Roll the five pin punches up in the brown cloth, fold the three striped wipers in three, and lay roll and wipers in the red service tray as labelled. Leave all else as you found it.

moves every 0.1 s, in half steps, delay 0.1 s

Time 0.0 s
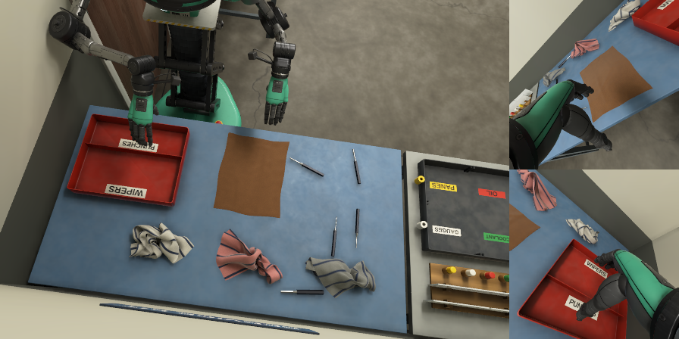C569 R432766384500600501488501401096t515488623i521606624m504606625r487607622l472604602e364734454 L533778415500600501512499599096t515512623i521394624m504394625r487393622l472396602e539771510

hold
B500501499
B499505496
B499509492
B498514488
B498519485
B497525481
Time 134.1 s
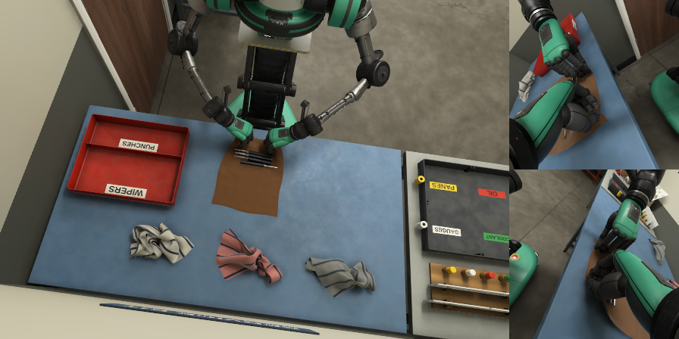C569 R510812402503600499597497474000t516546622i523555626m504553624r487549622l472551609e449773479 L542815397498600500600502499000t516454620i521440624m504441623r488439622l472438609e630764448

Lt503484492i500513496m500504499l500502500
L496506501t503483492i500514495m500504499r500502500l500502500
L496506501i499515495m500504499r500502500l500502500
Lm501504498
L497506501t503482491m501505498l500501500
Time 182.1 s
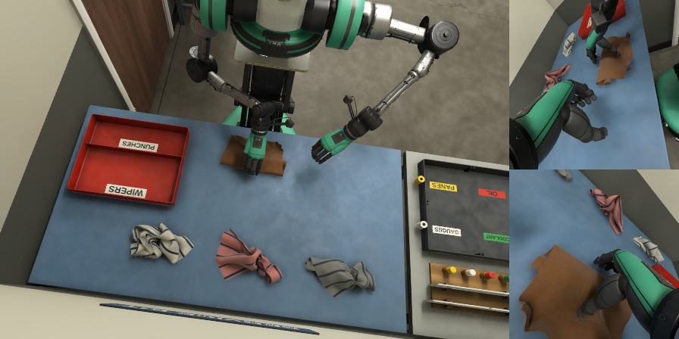C569 R525810376500600500483499401095t515492624i521602626m504602625r487602622l473600605e468780458 L585789379500600500592500539060t515491625i521416626m504416626r487415622l472413609e662712443

R500512500
R498512499
R500512500
R500510500
R500508500
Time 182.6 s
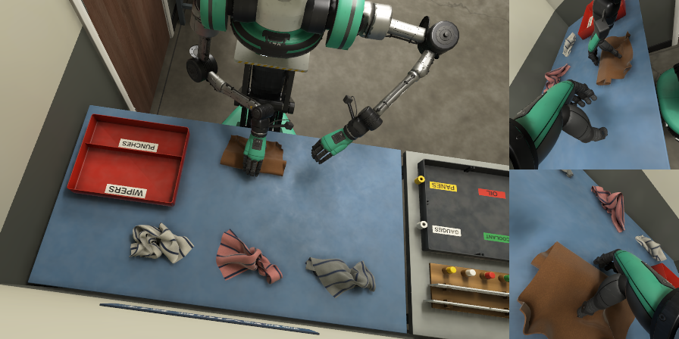C569 R525813376500600500483500401095t515492624i521602626m504602625r487602622l473600605e468780459 L585789379500600500592500539060t515491625i521416626m504416626r487415622l472413609e662712443

R500506500
hold
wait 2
Rt500502500i500498500r500497500l500499500
Rt500506502i500497501m500498500r500494500l500497501
Rt500501500i500500499m500499500r500500499l499501500
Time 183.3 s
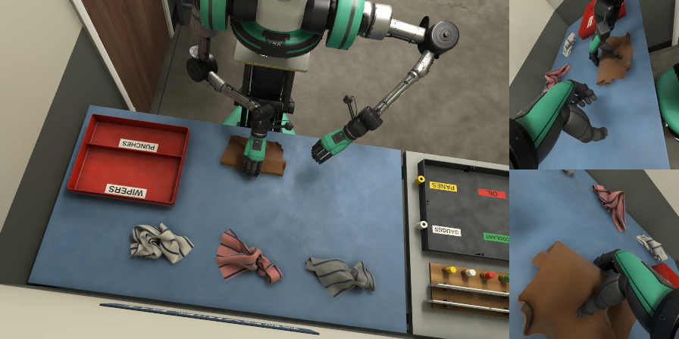C569 R525814376500600500483499401093t515493624i521601626m504602625r487602622l473599605e468780459 L585789379500600500592500539060t515491625i521416626m504416626r487415622l472413609e662712443

Rt500504501i500498500m500499500r500497500l499501500
Rt500513502i500493501m500497500
Rt501523502i500491501m500494500
Rt501524501i500492500m500494500
Rt501518500i500495500r500499500l500499500
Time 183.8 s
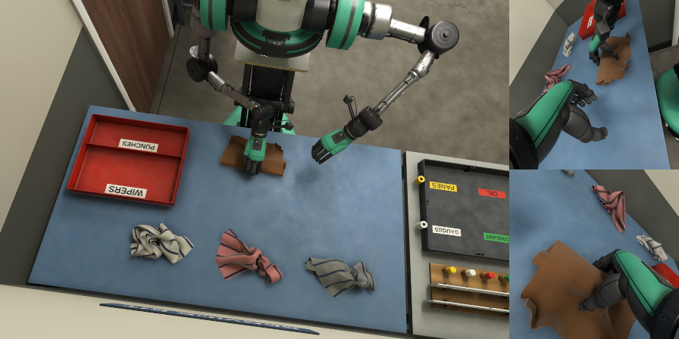C569 R525814376500600500483500401073t515506627i521590628m504597625r487597622l472597606e468780459 L585789379500600500592500539060t515491625i521416626m504416626r487415622l472413609e662712443

Rt501512499i500497499m500497500r500498500l500498501
Rt501509498i500498498m500497500r500497500
hold
Rt501509498i500496498m500497500r500497500l500498501
R498502499t501518494i500484496m500485498r500493500l500494502
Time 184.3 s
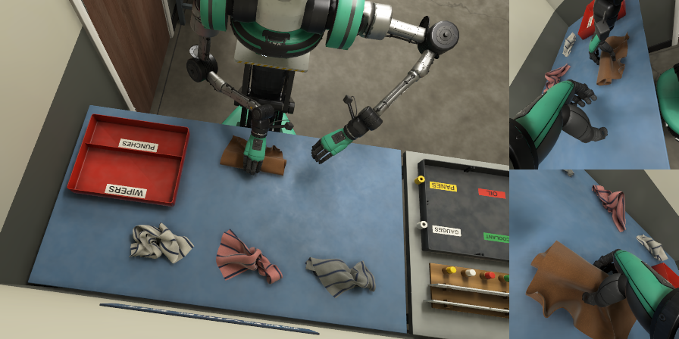C569 R525814376500600500483500401055t515519626i521586628m504592625r488594622l472595607e468780459 L585789379500600500592500539060t515491625i521416626m504416626r487415622l472413609e662712443

Rt501512496i500487498m500487499r500490500l500493502
Rt500506498i500491499m500494500r500493500
Rt500491501i500502500m500503501r500499500l500499500
Rt500483501i500508500m500507501r500504500l500503500
Rt500482500i500509499m500507500
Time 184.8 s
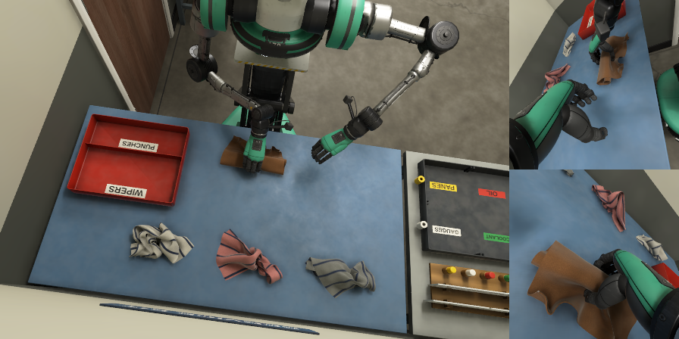C569 R525814376500600499483499401043t515522624i521580626m504582625r488584622l472588609e468780459 L585789379500600500592500539060t515491625i521416626m504416626r487415622l472413609e662712443

Rt500485500i500506500
Rt500493500i500502500
Rt500499500
Rt500503500i500498500m500498500r500499500l500498501
Rt500504500m500499500r500495500l500495501
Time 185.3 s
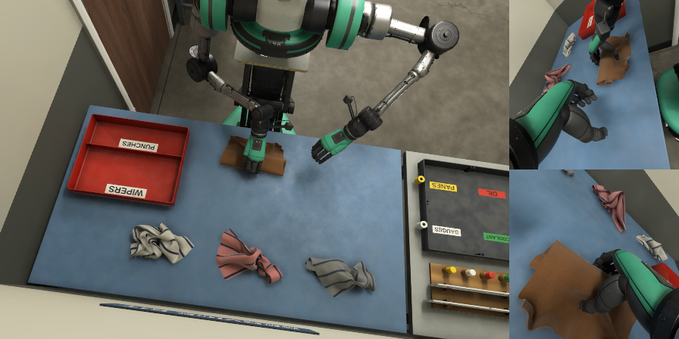C569 R525814376500600500483499401070t515504624i521589625m504589625r488588622l472591609e468780459 L585789379500600500592500539060t515491625i521416626m504416626r487415622l472413609e662712443

Rt500514500i500493500m500496500r500494500l500494500
Rt501524498i500488499m500493499
Rt501526497i500486499m500491499r500495500l500497499
Rt501519497i499486499m500491499r500493500l500494500
Rt500511498i499489499m500492500r500492500l500493500
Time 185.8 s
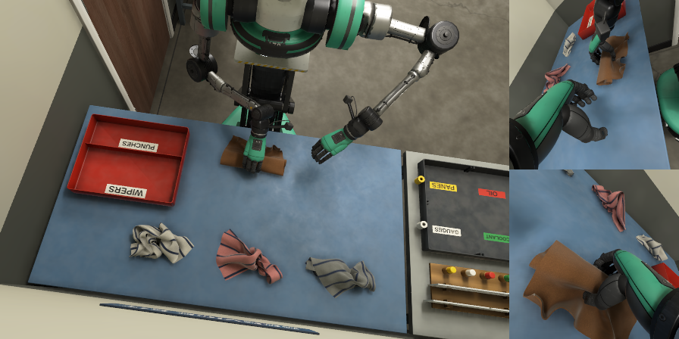C569 R525814376500600499483499401044t516522624i521581625m504582625r488581622l472583609e468780459 L585789379500600500592500539060t515491625i521416626m504416626r487415622l472413609e662712443

Rt500504499i500493500m500495500r500495500l500496500
Rt500496500i500499500m500500501r500501500l500502500
Rt499491501i500502501m500502501r500504500l501505500
Rt499490501i500503500m500503500
Rt500492501i500502500l500503500
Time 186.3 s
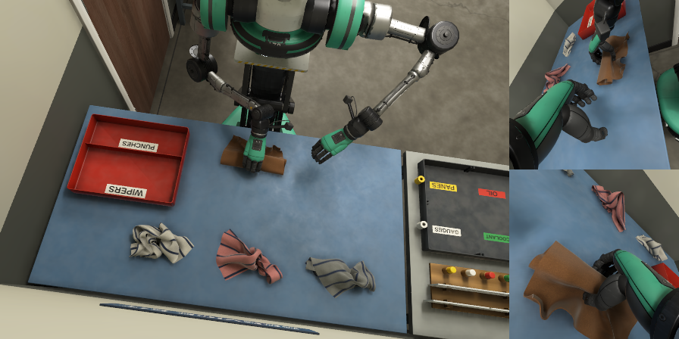C569 R525814376500600499483499401047t515517624i521579626m504580626r487579622l473581609e468780459 L585790379500600500592500539060t515491625i521416626m504416626r487415622l472413609e662712443

Ri500501500
Rt500497500
Rt500501500i500498500m500499500r500498500l500498500
Rt500504499r500495500l500495500
Rt501514498i500493499m500497500
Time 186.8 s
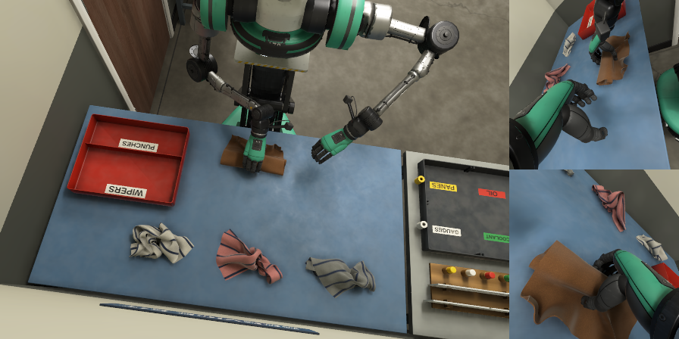C569 R525814376500600500483500401054t515512625i521580626m504581625r487579622l472581609e468780459 L585789379500600500592500539060t515491625i521416626m504416626r487415622l472413609e662712443

Rt501524496i500488498m500494499l500497500
Rt502527495i500486498m500492499r500496499l500498500
Rt501524495i500485498m500492499r500495499l500496500
Rt501519495i500486498m500492499r500494500l500494500
Rt501518495i500486498m500492499r500494500l500494500
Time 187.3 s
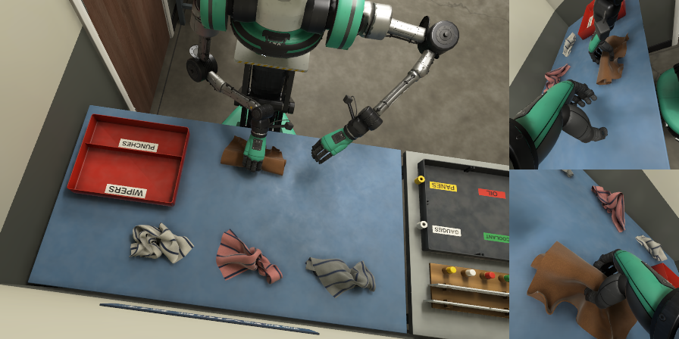C569 R525813376500600499483499401033t516527623i521575625m504575625r487574621l472575609e468780459 L585789379500600500592500539060t515491625i521416626m504416626r487415622l472413609e662712443

Ri500486498m500492499r500494500
Rt501519494i499485497l500497500
Rt501520494i499484497m500492498r500495500
Rt501521494l500498500
Rm500492499
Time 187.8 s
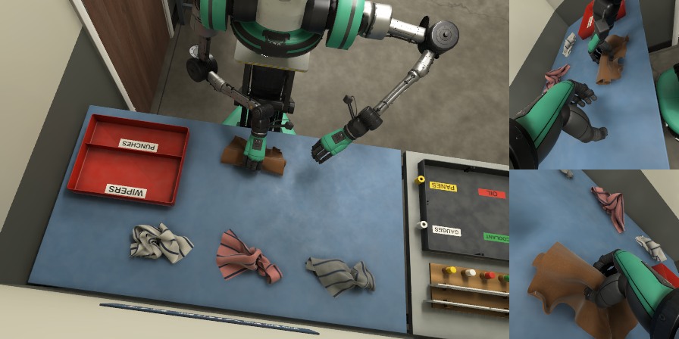C569 R525813376500600499483499401030t516527623i521572625m504572625r487569622l472569609e468780459 L585789379500600500592500539060t515491625i521416626m504416626r487415622l472413609e662712443

Rt502522493i500485497m500493499r500496499l500498500
Rt502523493
Rm501493499r500497500l500498500
Ri500486497r500498500
Rt502523492i500485496m500493498r500498500l501498500
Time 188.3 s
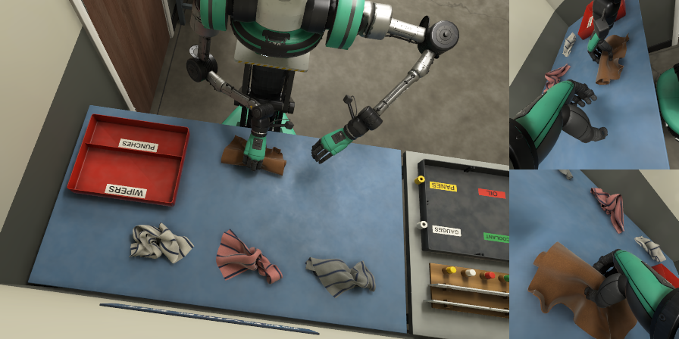C569 R525812376500600498483498401026t516528624i521569625m504569625r487566622l472567609e468780459 L585789379500600500592500539060t515491625i521416626m504416626r487415622l472413609e661712443

Rm500492498r500497500
hold
Rl500499500
Ri499485496
Rt502522493
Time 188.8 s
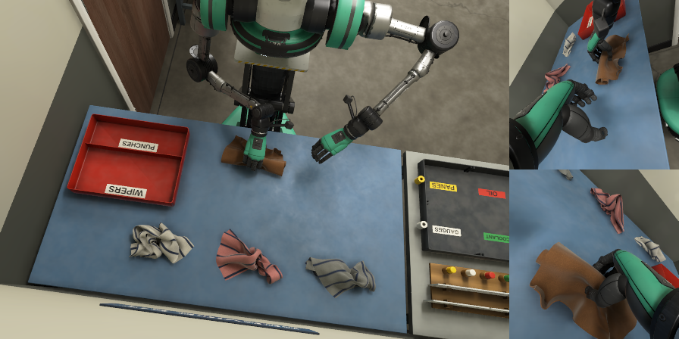C569 R525812376500600498483498401023t516530623i521567625m504569625r487563622l473565609e468780459 L585789379500600500592500539060t515491625i521416626m504416626r487415622l472413609e662712443

hold
Rm500492498l500499500
Ri499486497r501498499
R497514501t502522492m500491497
R497510501l500499500
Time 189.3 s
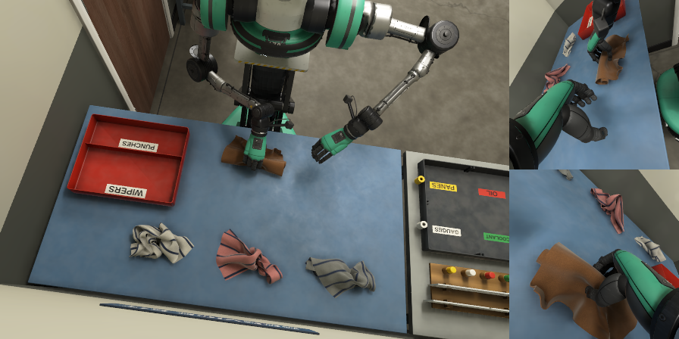C569 R525812376500600498483498401022t515531623i521567625m504569626r488562622l472564609e468780459 L585789379500600500592500539060t515491625i521416626m504416626r487415622l472413609e662712443

R497508503t502522492i500485496m501490497r500499500
R497506501l500499500
R497504501r500498500l500499500
R499500502t502521493
R499498502i499486496l500499500
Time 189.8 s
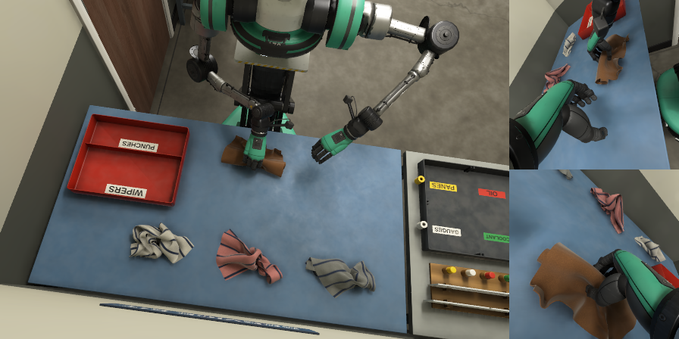C569 R525811376500600499483499401019t516533623i521565625m504568626r488561622l472562609e468780458 L585789379500600500592500539060t515491625i521416626m504416626r487415622l472413609e662712443

R499494502m500490497
R499492502t502521492i499486496r500498500l500499500
R500488500t502522492m500490497l500499500
R500486500i500486496m500490497r500497500l500499500
R501484498i500486495m500490496l500499500
